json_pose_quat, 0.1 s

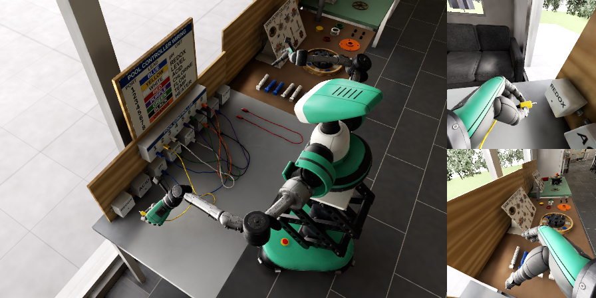R 495 -399 264, 70 1 -71, 0 -100 0, 96, tips 15 -12 123, 21 106 124, 4 106 125, -13 107 122, -28 104 102. L 595 613 90, 64 3 -77, 9 -100 4, 2, tips 16 -34 123, 16 -58 124, 7 -45 62, -10 -43 56, -22 -42 51. Base. Camera -14 975 1353, 32 -52 -79, -85 -53 0
{"right": {"position": [0.495, -0.399, 0.264], "rotation": [0.003, -0.925, -0.002, -0.381], "gripper": 0.096, "thumb": [0.015, -0.012, 0.123], "index": [0.021, 0.106, 0.124], "middle": [0.004, 0.106, 0.125], "ring": [-0.013, 0.107, 0.122], "little": [-0.028, 0.104, 0.102]}, "left": {"position": [0.595, 0.613, 0.090], "rotation": [0.001, 0.938, 0.049, 0.342], "gripper": 0.002, "thumb": [0.016, -0.034, 0.123], "index": [0.016, -0.058, 0.124], "middle": [0.007, -0.045, 0.062], "ring": [-0.010, -0.043, 0.056], "little": [-0.022, -0.042, 0.051]}, "base": [0.000, 0.000, 0.000]}

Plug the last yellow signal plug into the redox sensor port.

{"right": {"position": [0.495, -0.399, 0.263]}, "left": {"position": [0.615, 0.611, 0.057], "rotation": [0.000, 0.938, 0.050, 0.344], "gripper": 0.000, "thumb": [0.017, -0.047, 0.119], "index": [0.018, -0.045, 0.120]}, "base": [0.000, 0.000, -0.001]}
